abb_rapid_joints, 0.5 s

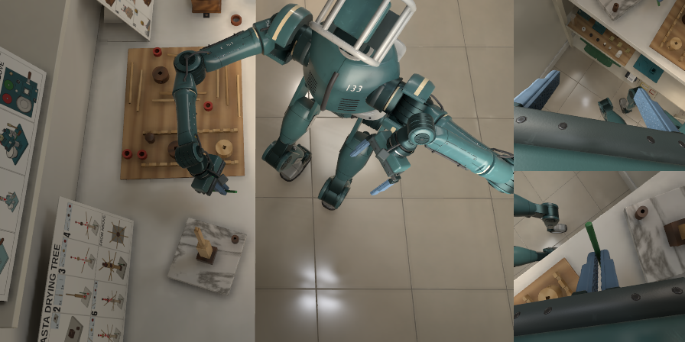R joints 89 33 -81 76 -71 85 -59, 533 -107 158, -10 43 -90, 98 22 -1, 6. L joints 133 75 -81 135 -64 89 -144, 313 219 338, 46 -27 -85, -52 -85 -1, 110. Torso joints 354. Base. Camera 882 251 1614, -29 -20 -94, -58 81 1
T_ROB_R: MoveAbsJ [88.6,33.0,-80.9,75.8,-70.7,84.8,-59.4], vmax, fine, tool0;
T_ROB_R: g_MoveTo 6.5;
T_ROB_L: MoveAbsJ [132.6,75.4,-81.3,135.5,-64.0,89.0,-144.4], vmax, fine, tool0;
T_ROB_L: g_MoveTo 110.0;
Set_torso [354.5];
Set_base [0.0,0.0,0.0];

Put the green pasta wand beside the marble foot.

T_ROB_R: MoveAbsJ [74.6,29.8,-67.6,67.3,-58.1,62.1,-60.6], vmax, fine, tool0;
T_ROB_R: g_MoveTo 0.0;
